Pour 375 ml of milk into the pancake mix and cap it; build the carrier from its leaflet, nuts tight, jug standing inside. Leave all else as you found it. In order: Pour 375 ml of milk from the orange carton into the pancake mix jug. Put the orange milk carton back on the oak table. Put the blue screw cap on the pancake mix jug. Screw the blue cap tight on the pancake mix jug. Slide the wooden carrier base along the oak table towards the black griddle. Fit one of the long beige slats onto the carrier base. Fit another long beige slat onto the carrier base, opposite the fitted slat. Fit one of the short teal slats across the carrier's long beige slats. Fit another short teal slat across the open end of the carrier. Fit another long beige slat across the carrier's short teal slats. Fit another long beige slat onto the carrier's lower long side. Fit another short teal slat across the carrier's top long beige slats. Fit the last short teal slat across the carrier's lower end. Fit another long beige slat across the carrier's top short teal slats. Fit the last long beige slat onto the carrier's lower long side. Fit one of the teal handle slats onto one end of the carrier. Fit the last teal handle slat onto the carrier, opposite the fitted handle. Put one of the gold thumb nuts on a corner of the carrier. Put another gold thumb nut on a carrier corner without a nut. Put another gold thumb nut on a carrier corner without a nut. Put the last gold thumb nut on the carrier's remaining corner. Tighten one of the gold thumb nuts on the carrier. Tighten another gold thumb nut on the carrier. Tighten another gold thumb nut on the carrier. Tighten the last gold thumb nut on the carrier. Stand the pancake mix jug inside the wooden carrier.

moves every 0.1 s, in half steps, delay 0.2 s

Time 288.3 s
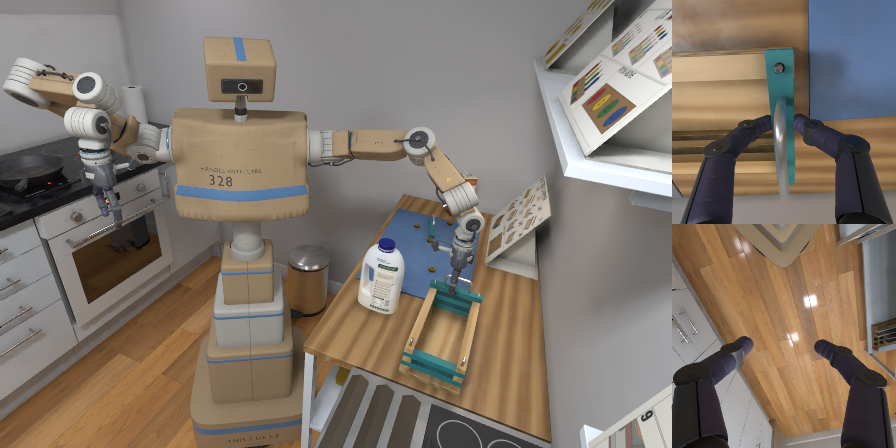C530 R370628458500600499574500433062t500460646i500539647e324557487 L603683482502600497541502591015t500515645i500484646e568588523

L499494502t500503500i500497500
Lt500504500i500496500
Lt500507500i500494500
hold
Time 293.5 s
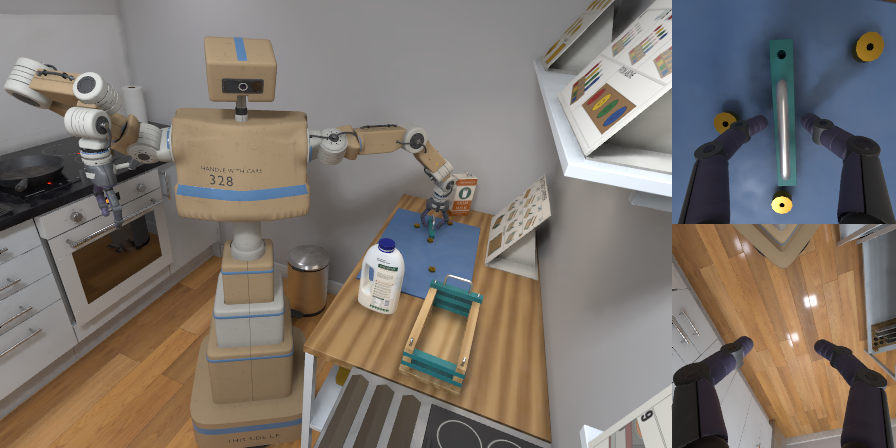C530 R370628458500600500574500433062t500460646i500539647e324557487 L617703613503598522598500482033t500525646i500476646e570599579

hold
hold
Lt500495500i500504500
hold
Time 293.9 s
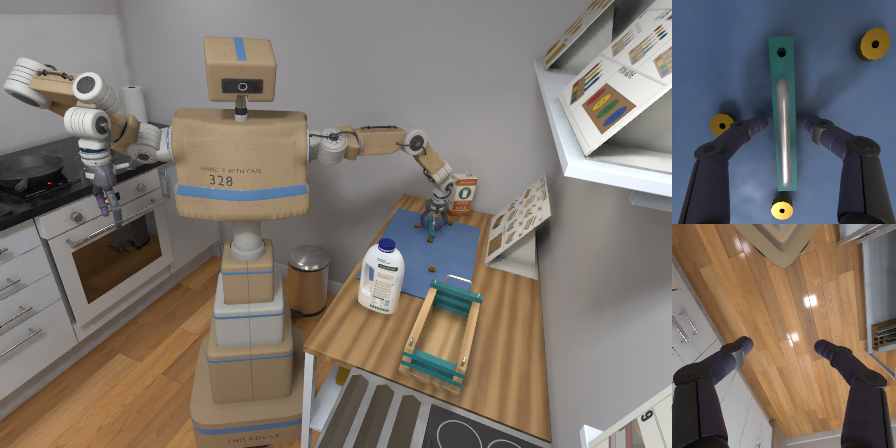C530 R370628458500600499574500433062t500460646i500539647e324557487 L617705612504598522598500482033t500525646i500476646e571600579

Lt500495500i500504500
Lt500495500i500504500
Lt500495500i500504500
Lt500495500i500504500
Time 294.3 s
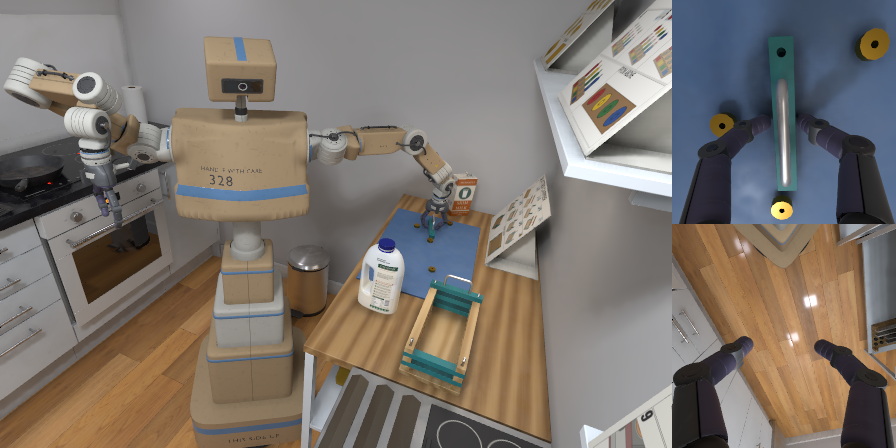C530 R370628458500600500574500433062t500460646i500539647e324557487 L617705612504598522598500482025t500521646i500479646e571600579

Lt500494499i500504500
Lt500493497i500508497
Lt500481491i500527487
Lt500471483i500542473
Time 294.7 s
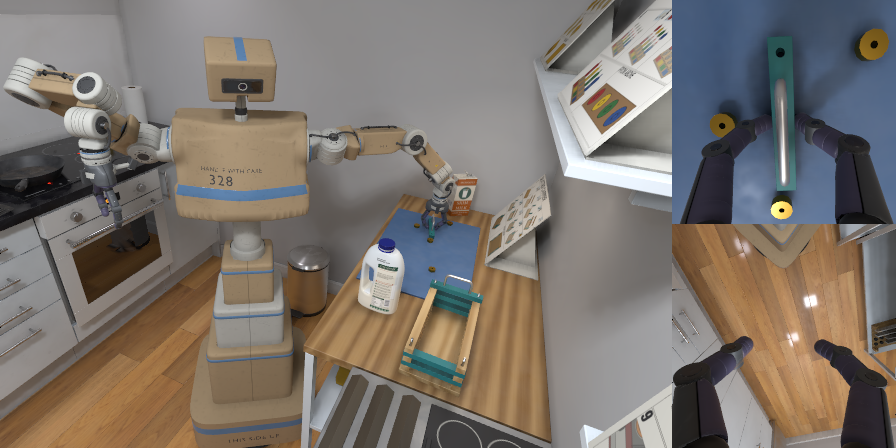C530 R370628458500600500574500433062t500460646i500539647e324557487 L617704613504598522598500482019t500517647i500482647e571600579

L499492502t500474487i500538478
L497466503t500481491i500529485
L497436503t500487494i500523490
L497418500t500485493i500525488
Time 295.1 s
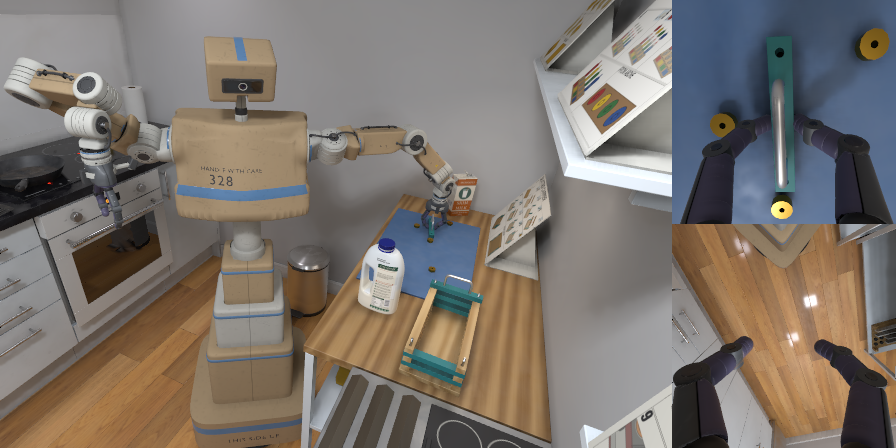C530 R370628458500600499574500433062t500460646i500539647e324557487 L617704612504598522598500482015t500515645i500483646e571600579

L497420500t500481491i500530485
L497448500t500477489i500534481
Lt500474487i500538478
Lt500475487i500537478
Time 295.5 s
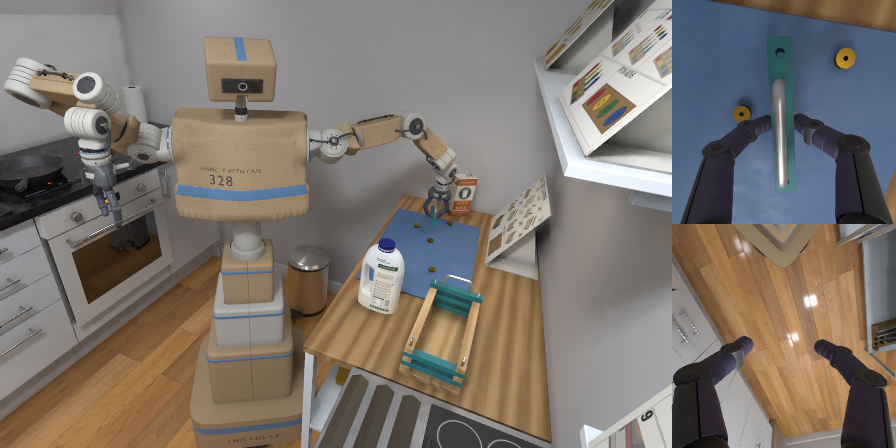C530 R370628458500600499574500433062t500460646i500539647e324557487 L617689613504597522598500482016t500516645i500483646e568588581

Lt500481491i500529485
L499496502t500487494i500523490
B501502493
B502506480
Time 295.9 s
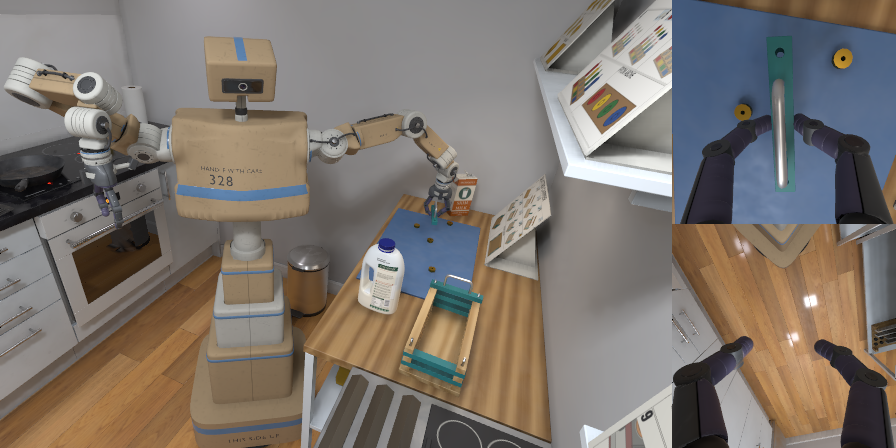C530 R370628458500600499574500433062t500460646i500539647e324557487 L617689613504598522598500482016t500515645i500483646e568587581

B503510464
B505514450
B506516440
B507518432
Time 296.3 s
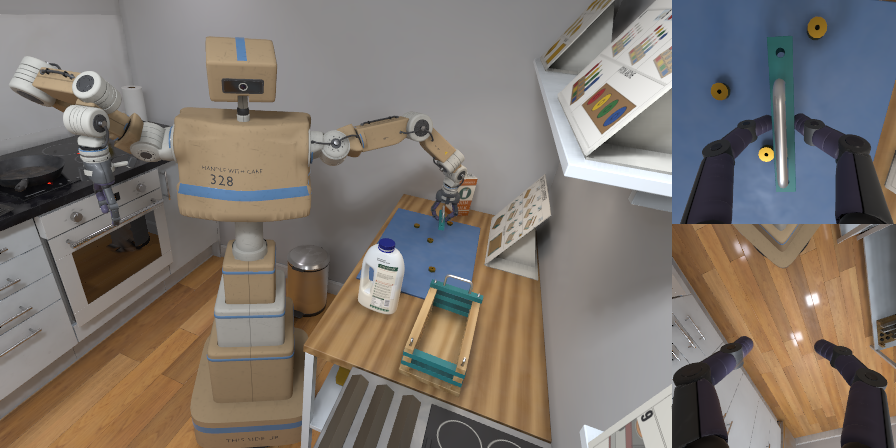C530 R367628463500600499569500428062t500460646i500539647e324557493 L625688598505598521597500475016t500516645i500483646e572587573

B508520425
B509521424
B508520425
B507519431
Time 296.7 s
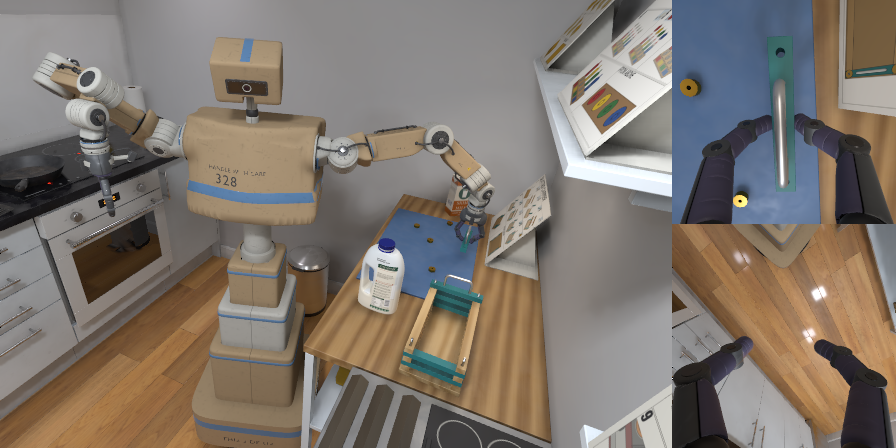C530 R360628475500600499553500415062t500460646i500539647e323557512 L640688558509598520590500457016t500516645i500483646e583587545

B507516440
B506514450
B504510464
B502506480
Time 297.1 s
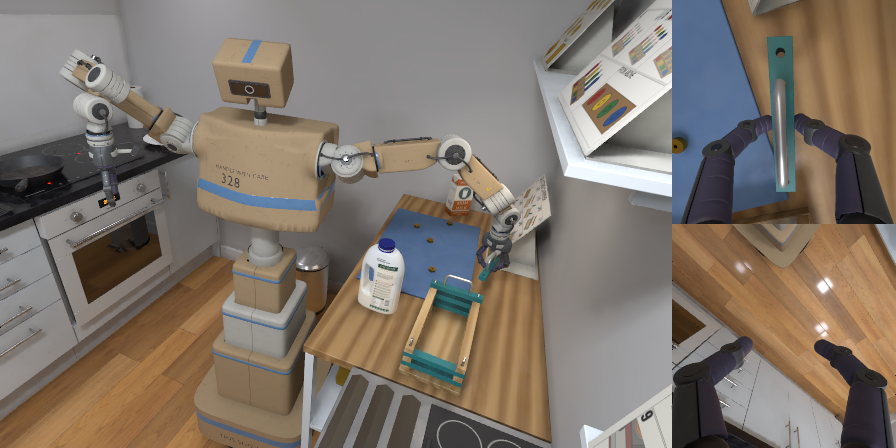C530 R356628488500600500536500407062t500460646i500539647e327557533 L646688517513598518580500440016t500516645i500483646e588587513

hold
hold
hold
hold
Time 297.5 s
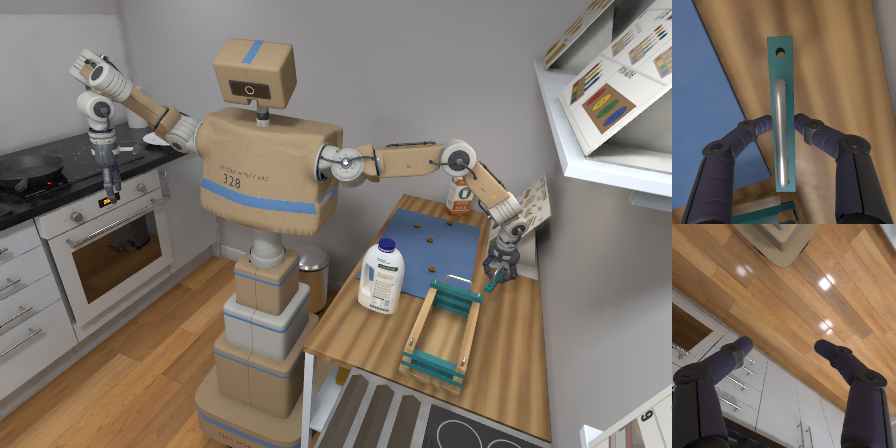C530 R355628492500600500532500405062t500460646i500539647e329557540 L647688505514597517577500436016t500516645i500483646e588587502

hold
L502462507500510500500
L502428507500520500500
L493404484498528499500t500484494i500525488
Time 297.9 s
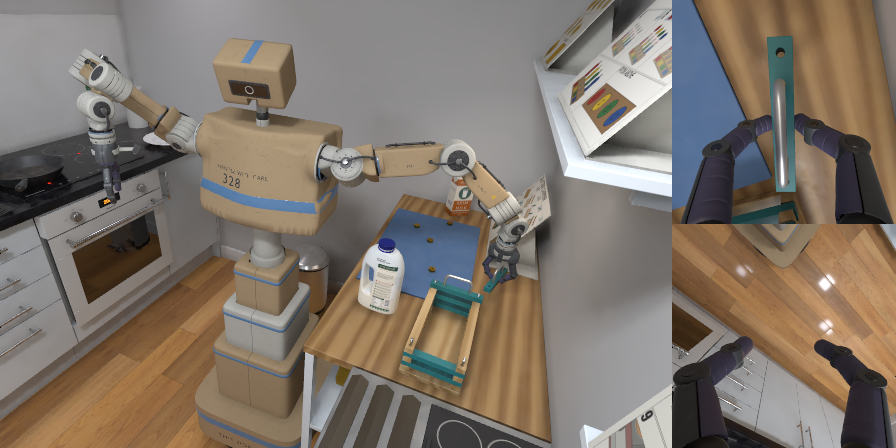C530 R355628492500600500532500405062t500460646i500539647e330557539 L647688505514598517577500436016t500516645i500483646e588587502

L481410448497534500500t500481492i500530485
L473436417500536500500t500478489i500534481
L465466395502538501500t500474487i500538477
L457490389500538503500t500471484i500541473
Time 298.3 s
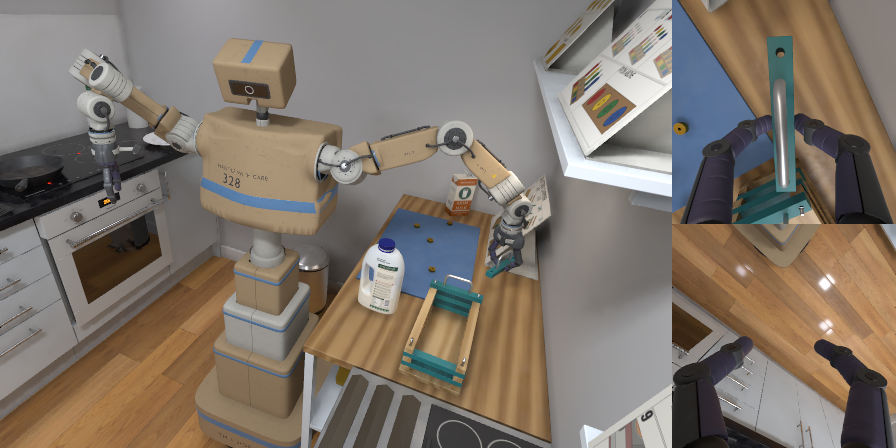C530 R355628492499600500532500405062t500460646i500539647e330557539 L645670499518597513562499421016t500516645i500484646e584574503

L452498389499538502500t500472485i500540474
L443500397497538500500t500478489i500533481
L434498401498538499500t500484493i500526487
L429498404500538500500t500486495i500522490
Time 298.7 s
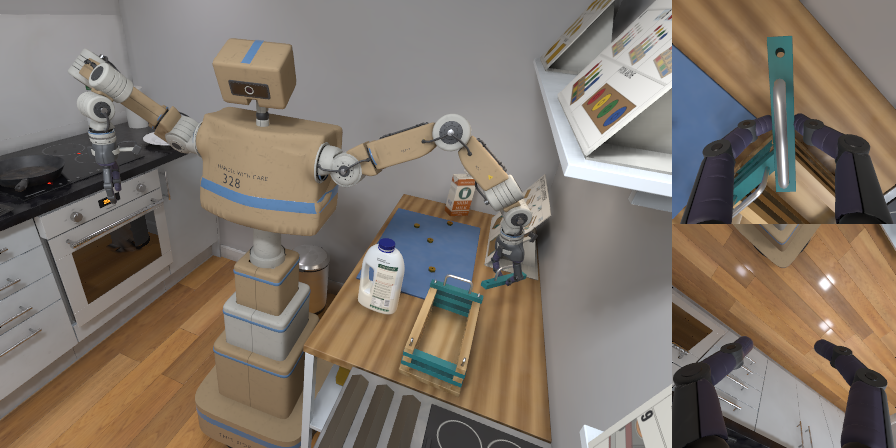C530 R355628492499600500532500405062t500460646i500539647e330557539 L636669476521597509538500408015t500515645i500484646e579568494

L424500410499536502500
L419500414499536502500t500486494
L413498420499536502500
L407498425499538502500
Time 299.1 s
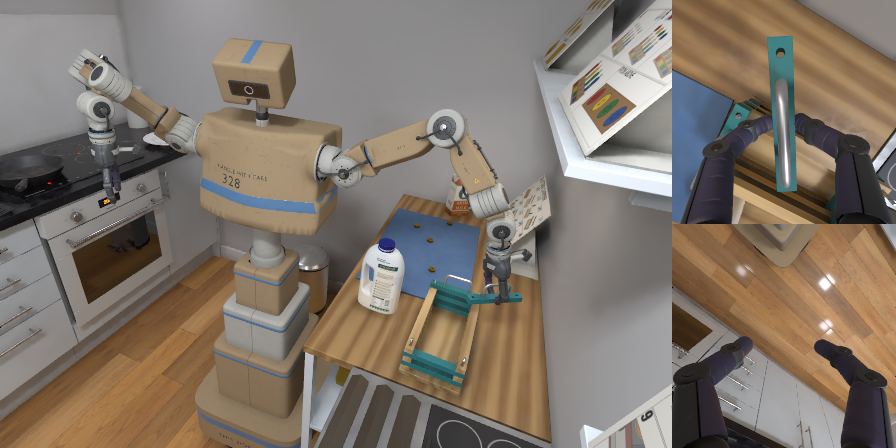C530 R355628492499600500532500405062t500460646i500539647e330557539 L621669455522597503512500401016t500516646i500484646e575564486

L406500429499538502500t500483493i500525488
L402500431500538500500t500485494i500522490
L398500435500538500500
L394500437499538502500
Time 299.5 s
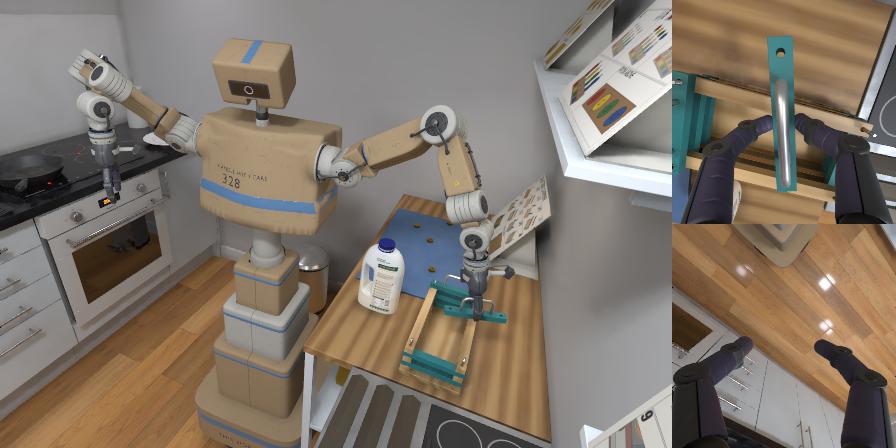C530 R355628492499600500532500405062t500460646i500539647e330557540 L602670439522597497485500401016t500516646i500484646e570562479

L403500448499534502500t500483493i500525488
L435498469499522502500t500484493i500524489
L475496489i500525488
L497496500
